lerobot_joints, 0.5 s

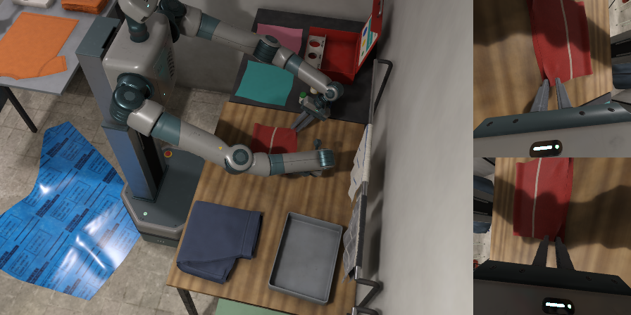R joints 67 9 -72 36 90 -102 -61, 653 -108 829, -51 21 -84, 86 0 -52, 18. L joints 66 13 -70 41 89 -103 -59, 648 128 830, -50 -21 -84, -86 -1 52, 18. Torso joints 763. Base. Camera 693 -1094 2436, -14 52 -84, 97 23 -2
{"right_j1.pos": 67.1, "right_j2.pos": 9.2, "right_j3.pos": -71.8, "right_j4.pos": 36.4, "right_j5.pos": 89.6, "right_j6.pos": -102.2, "right_j7.pos": -60.7, "right_grip.pos": 14, "left_j1.pos": 66.0, "left_j2.pos": 12.6, "left_j3.pos": -70.2, "left_j4.pos": 41.0, "left_j5.pos": 89.2, "left_j6.pos": -102.7, "left_j7.pos": -58.8, "left_grip.pos": 14, "t1.pos": 763.5, "forward.pos": 0.0, "left.pos": 0.0, "turn_left.pos": 0.0}

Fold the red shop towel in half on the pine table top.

{"right_j1.pos": 68.0, "right_j2.pos": 12.5, "right_j3.pos": -71.0, "right_j4.pos": 45.1, "right_j5.pos": 88.5, "right_j6.pos": -100.1, "right_j7.pos": -56.5, "right_grip.pos": 14, "left_j1.pos": 66.8, "left_j2.pos": 15.6, "left_j3.pos": -69.4, "left_j4.pos": 48.8, "left_j5.pos": 88.0, "left_j6.pos": -100.6, "left_j7.pos": -55.3, "left_grip.pos": 14, "t1.pos": 763.5, "forward.pos": -0.2, "left.pos": 0.0, "turn_left.pos": 0.0}
